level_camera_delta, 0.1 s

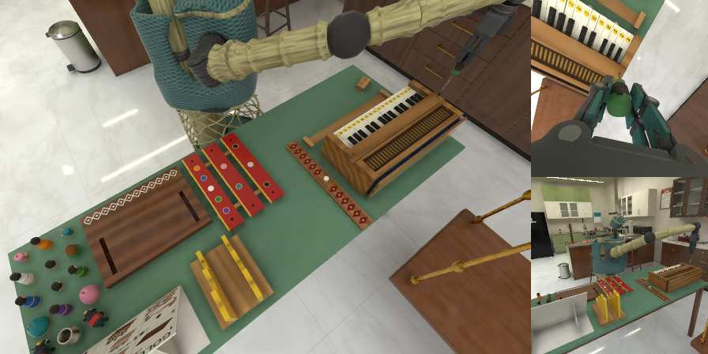R 681 569 790, 0 100 0, 68 0 74, 30. Base. Camera 890, -1 87 49, 100 1 0

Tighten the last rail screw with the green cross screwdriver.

R500504500500500500470 B500500500
